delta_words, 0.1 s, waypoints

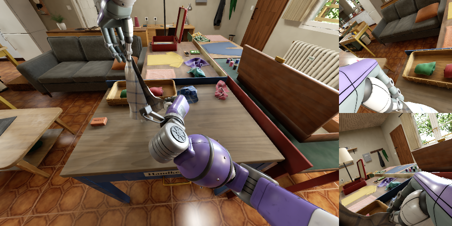R -9 284 344, -42 50 76, 78 -24 58, 0, tips 15 42 125, 23 50 126, 4 49 125, -12 47 122. L -131 122 369, 2 100 -3, 78 -4 -63, 0, tips 14 -41 125, 22 -50 126, 4 -47 126, -12 -47 122. Base. Head -5 45. Camera 1265, 0 71 71, 100 0 0

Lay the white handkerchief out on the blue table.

R right 15 up 10 tipnear 4 ccw 6 tipright 6t503519493i496488495m500496498r500501500 L left 6 down 6 near 6 tipaway 1 cw 6 tipright 1 open 1t502481493i498513495m501505497 B500500500 E500501
